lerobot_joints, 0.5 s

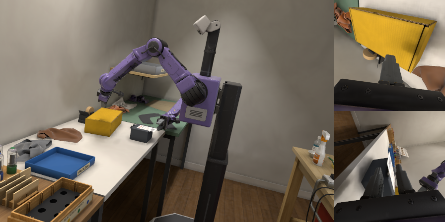R joints 64 78 59 124 26 -44 -55, 288 -106 82, 12 99 -9, 1 9 100, 30. L joints 135 -9 5 90 -127 42 136, 605 53 182, 29 -55 -78, -5 81 -59, 0. Torso joints 766. Base. Camera -62 1491 554, 19 -96 -22, -96 -22 17
{"right_j1.pos": 63.8, "right_j2.pos": 78.2, "right_j3.pos": 59.0, "right_j4.pos": 124.4, "right_j5.pos": 26.0, "right_j6.pos": -44.2, "right_j7.pos": -55.4, "right_grip.pos": 32, "left_j1.pos": 135.3, "left_j2.pos": -8.5, "left_j3.pos": 5.0, "left_j4.pos": 90.5, "left_j5.pos": -126.9, "left_j6.pos": 42.1, "left_j7.pos": 136.4, "left_grip.pos": 0, "t1.pos": 765.6, "forward.pos": 0.0, "left.pos": 0.0, "turn_left.pos": 0.0}

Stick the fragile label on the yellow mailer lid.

{"right_j1.pos": 62.1, "right_j2.pos": 73.5, "right_j3.pos": 60.8, "right_j4.pos": 124.8, "right_j5.pos": 29.6, "right_j6.pos": -39.3, "right_j7.pos": -60.8, "right_grip.pos": 32, "left_j1.pos": 135.3, "left_j2.pos": -8.5, "left_j3.pos": 5.0, "left_j4.pos": 90.5, "left_j5.pos": -126.9, "left_j6.pos": 42.1, "left_j7.pos": 136.4, "left_grip.pos": 3, "t1.pos": 765.6, "forward.pos": 0.0, "left.pos": 0.0, "turn_left.pos": 0.0}
